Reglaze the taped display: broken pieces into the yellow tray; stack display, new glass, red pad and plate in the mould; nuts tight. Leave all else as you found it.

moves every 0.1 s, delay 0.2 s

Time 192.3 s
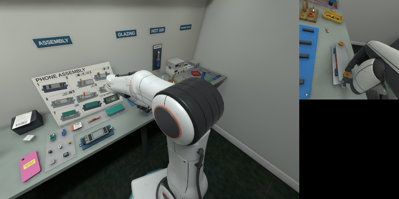C541 R489631382498598521600500510007t520547676i524585678m509564589r485561579l469559572e517536284

R500500499500508501500t512528490
R500501499500508501500
R500501499500508500500
hold
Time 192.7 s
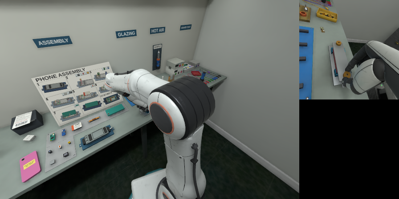C541 R489631382500598521600500500007t521546676i525585678m509564589r485561579l469559572e515537287

Rt503525491
hold
Rt497519494
R500499499500500500500t494516494
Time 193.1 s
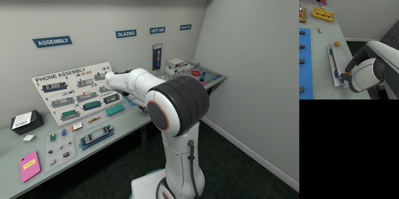C541 R489631383501598521600500494000t533554674i524584678m509564589r485561579l469559572e513537289

hold
hold
hold
Rt495514496i503477491
Rt497499500i500492497
